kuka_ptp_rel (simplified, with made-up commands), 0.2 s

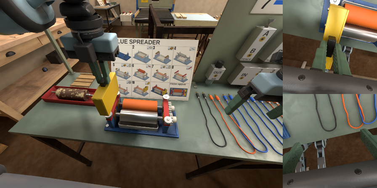R joints 139 65 -89 123 107 -101 61, 408 -297 175, 1 0 -100, -3 -100 0, 110. L joints 144 36 -87 107 115 -101 73, 440 147 239, -1 1 -100, -1 -100 -1, 13. Torso joints 375. Base. Head 6 46. Camera 206 8 428, 69 7 -72, 10 -100 0

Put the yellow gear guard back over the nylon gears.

R: PTP_REL {A1 -0.04, A2 0.98, A3 0.13, A4 0.46, A5 -0.04, A6 -0.36, A7 -1.24}
L: PTP_REL {A1 0.32, A2 -7.83, A3 -0.84, A4 -4.37, A5 0.30, A6 2.02, A7 2.92}
L: GRIP(0.0)
